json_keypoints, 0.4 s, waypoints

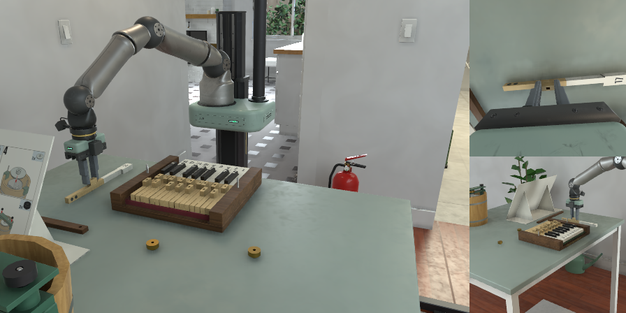R 713 -99 34, 0 0 -100, -100 1 0, 25. Base. Camera 1495 648 464, -87 -34 -34, -36 93 0
{"arm": {"points": [712.7, -98.7, 153.6, 735.2, -99.0, 33.5, 690.0, -98.5, 33.6]}, "base": [0.0, 0.0, 0.000]}

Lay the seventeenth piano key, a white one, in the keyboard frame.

{"arm": {"points": [712.9, -98.8, 164.5, 729.0, -98.8, 44.5, 696.0, -98.7, 44.6]}, "base": [0.0, 0.6, 0.000]}
